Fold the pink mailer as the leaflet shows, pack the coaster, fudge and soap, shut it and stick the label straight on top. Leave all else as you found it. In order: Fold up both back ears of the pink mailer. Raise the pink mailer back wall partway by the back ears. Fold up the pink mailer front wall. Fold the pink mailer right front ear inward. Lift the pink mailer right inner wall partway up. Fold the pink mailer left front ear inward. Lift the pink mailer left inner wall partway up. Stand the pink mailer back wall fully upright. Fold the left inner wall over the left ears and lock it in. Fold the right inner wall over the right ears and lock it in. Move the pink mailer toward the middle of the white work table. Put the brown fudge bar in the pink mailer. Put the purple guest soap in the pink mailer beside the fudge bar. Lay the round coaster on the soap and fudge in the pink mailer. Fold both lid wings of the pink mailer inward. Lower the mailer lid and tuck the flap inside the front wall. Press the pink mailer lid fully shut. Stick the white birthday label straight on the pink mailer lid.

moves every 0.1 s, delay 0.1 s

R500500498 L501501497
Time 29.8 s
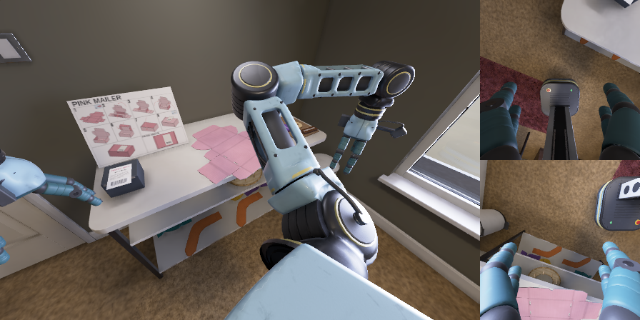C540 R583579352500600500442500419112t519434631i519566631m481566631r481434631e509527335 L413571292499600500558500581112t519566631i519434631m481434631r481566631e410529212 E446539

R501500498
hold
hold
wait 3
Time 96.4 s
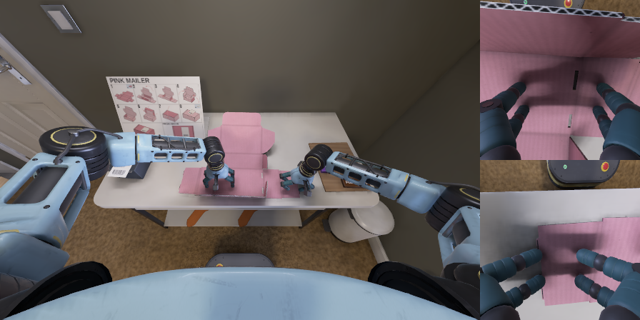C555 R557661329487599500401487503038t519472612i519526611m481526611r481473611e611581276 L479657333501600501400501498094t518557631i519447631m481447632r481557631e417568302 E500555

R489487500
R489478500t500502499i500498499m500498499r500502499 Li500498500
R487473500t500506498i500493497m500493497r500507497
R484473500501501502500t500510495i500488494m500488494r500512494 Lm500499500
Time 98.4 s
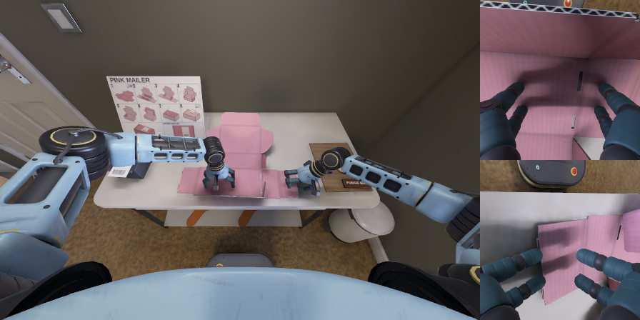C555 R555657329460592501408460503038t519472612i519526611m481526611r481474611e617579269 L479657332501600501400501498098t518559630i519445631m481445631r481559631e418568302 E500555

R472459501500501502500
R470459501t500501499
R468462501t500501499
R463466501
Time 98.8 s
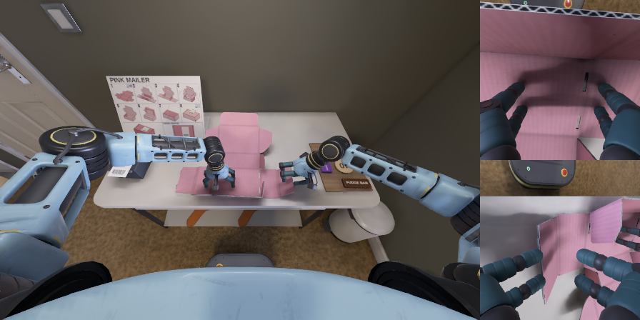C555 R547643329458591502409458503037t519473611i519526611m481526611r481474611e617576271 L480657332501600501400501499098t518559630i519445631m481444631r481558631e418568302 E500555

R459472501m500500499
R457476501i500500499r500501499
R455482501t500502499i500498499m500498499r500502499
R453487502t500503499i500495498m500495499r500505498
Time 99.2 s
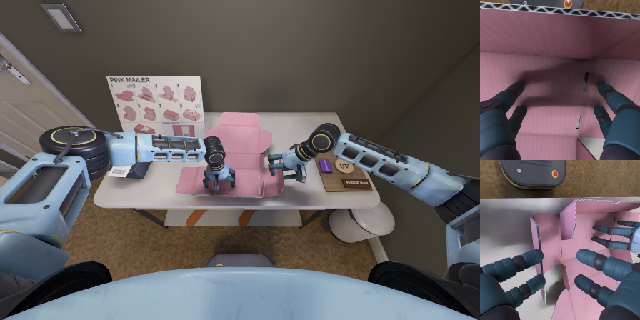C555 R534632329458591501409458504036t519474610i519526611m481526610r481474611e613576277 L480657332500600501400500499098t518558631i519444631m481444631r481558631e418568302 E500555

R455495501500500502500t500503499
R460501501501500504500t500503499i500495498m500496498r500504498
R465505501501500506500t500504498i500495497m500496497r500505497
R468507501501500507500t500504498i500496498m500496497r500504498
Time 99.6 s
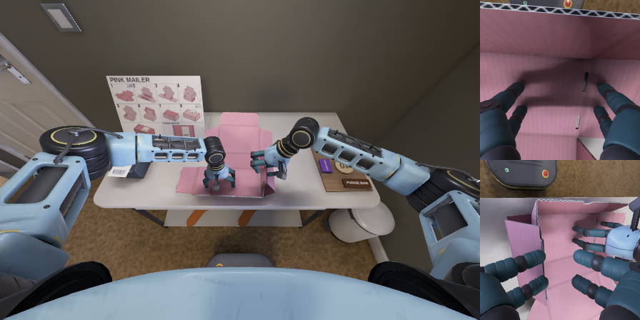C555 R519629330457590502410457503029t519477609i519522609m481522609r481478609e605580285 L480657332500600501400500499098t518558631i519444631m481443631r481558631e419568302 E500555

R475506501500500506500t500504499i500496498m500496498r500504498
R486504500500500504500t500503500i500497499m500496499r500504499e494502503
R497501500500500501500m500498500r500502500
R504498500500500498500t500499501i500501501m500501501r500499501
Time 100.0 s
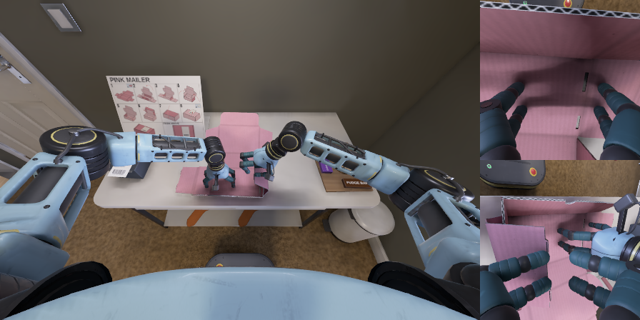C555 R510631330451587502413451503020t519482607i519518607m481518607r481482607e600583287 L480657332500600501400500499098t518558631i519444631m481443631r481558631e419568302 E500555

R507497500500500497500t500493502i500507502m500507502r500493502
R508496500500500496500t500495503i500505503m500505503r500494503
R508497500500500495500t500491504i500508503m500508503r500492503
R508497500500500495500t500495502i500502501m500502501r500498501
